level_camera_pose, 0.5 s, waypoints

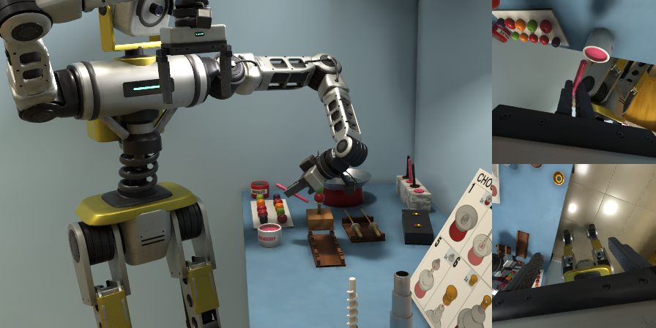R -96 128 1042, 0 100 0, -85 0 -53, 110. L 95 438 1410, -68 58 45, -41 21 -89, 7. Base. Camera 586, -1 25 97, 100 5 0
R476532511500600500415500447110 L524610602432558545459521411007 B500500500

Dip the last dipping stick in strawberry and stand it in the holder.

L558604604484584552490551414007
